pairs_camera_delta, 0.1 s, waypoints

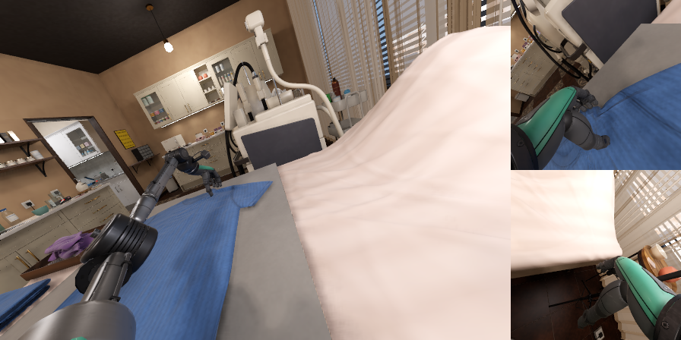R 357 91 -99, 36 88 30, 67 -47 57, 96, tips 15 -12 123, 21 106 124, 4 106 125, -13 107 122, -28 104 102. L -178 81 755, 33 89 31, -22 39 -89, 66, tips 15 -6 125, 21 -87 126, 4 -87 125, -13 -87 122, -27 -90 109. Base. Head 50 0. Camera 1052, -37 -88 -31

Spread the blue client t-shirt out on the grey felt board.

R: position x=+0 y=+1 z=-1 rotation rx=+0.1 ry=-0.1 rz=-0.2 | L: position x=+3 y=+6 z=+3 rotation rx=+0.6 ry=-0.1 rz=+0.3 grip=+1 thumb thumb_x=+0 thumb_y=+0 thumb_z=+0 index index_x=+0 index_y=+0 index_z=+0 middle middle_x=+0 middle_y=+0 middle_z=+0 ring ring_x=+0 ring_y=+0 ring_z=+0 little little_x=+0 little_y=+0 little_z=+0 | base forward=+0 left=+0 turn_left=+0.0 | head pan=-0.4 tilt=+0.3
